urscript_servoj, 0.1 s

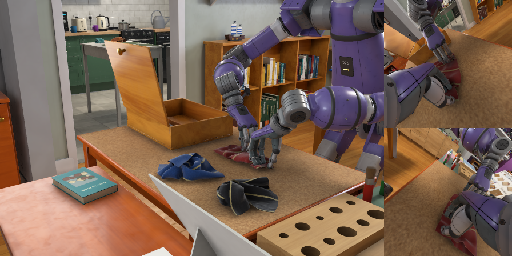R joints 63 42 -63 97 79 -55 -44, 432 -80 796, 0 0 -100, 13 99 0, 25, tips 16 26 124, 21 66 125, 4 67 125, -13 67 122. L joints 60 26 -43 79 74 -74 -62, 488 69 799, 0 -1 -100, -1 100 -1, 18, tips 15 -30 125, 21 -64 125, 4 -63 125, -13 -63 122. Torso joints 454. Base. Camera 1264 825 1239, -53 -79 -30, -83 56 -1
servoj([1.0956, 0.7358, -1.1005, 1.6968, 1.3705, -0.9568, -0.7668]) # right
rq_move(188) # right
set_thumb([0.016, 0.026, 0.124]) # right
set_index([0.021, 0.066, 0.125]) # right
set_middle([0.004, 0.067, 0.125]) # right
set_ring([-0.013, 0.067, 0.122]) # right
servoj([1.0386, 0.4476, -0.7494, 1.3818, 1.2873, -1.2840, -1.0773]) # left
rq_move(207) # left
set_thumb([0.015, -0.030, 0.125]) # left
set_index([0.021, -0.064, 0.125]) # left
set_middle([0.004, -0.063, 0.125]) # left
set_ring([-0.013, -0.063, 0.122]) # left
set_torso([0.454])
set_base([0.000, 0.000, 0.0000])

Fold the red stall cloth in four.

servoj([1.0958, 0.7329, -1.1032, 1.6906, 1.3670, -0.9582, -0.7679]) # right
rq_move(207) # right
set_thumb([0.015, 0.029, 0.125]) # right
set_index([0.021, 0.062, 0.125]) # right
set_middle([0.004, 0.063, 0.125]) # right
set_ring([-0.013, 0.062, 0.122]) # right
servoj([1.0400, 0.4441, -0.7527, 1.3732, 1.2843, -1.2843, -1.0787]) # left
rq_move(231) # left
set_thumb([0.015, -0.036, 0.125]) # left
set_index([0.021, -0.060, 0.125]) # left
set_middle([0.004, -0.059, 0.125]) # left
set_ring([-0.013, -0.059, 0.122]) # left
